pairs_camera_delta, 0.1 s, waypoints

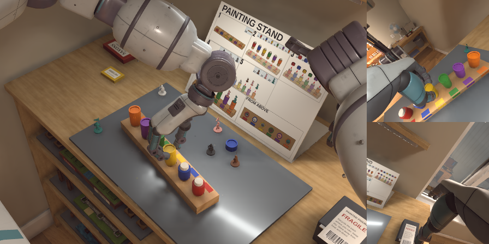R 324 -6 862, 9 65 75, 82 -48 32, 119, tips 21 -14 152, 30 130 154, 6 130 155. L -33 67 1220, 0 72 70, 88 -33 34, 22, tips 28 -37 153, 34 -81 154, 8 -77 152. Camera 997, 0 -72 -70

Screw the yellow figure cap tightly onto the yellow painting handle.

R: position x=+1 y=-1 z=+1 rotation rx=+0.0 ry=-0.3 rz=-0.3 thumb thumb_x=+0 thumb_y=+0 thumb_z=+0 index index_x=+0 index_y=+0 index_z=+0 middle middle_x=+0 middle_y=+0 middle_z=+0 | L: position x=+1 y=-1 z=+1 rotation rx=+0.0 ry=-0.1 rz=+0.3 grip=+2 thumb thumb_x=+0 thumb_y=+1 thumb_z=+0 index index_x=+0 index_y=-1 index_z=+0 middle middle_x=+0 middle_y=-1 middle_z=+0
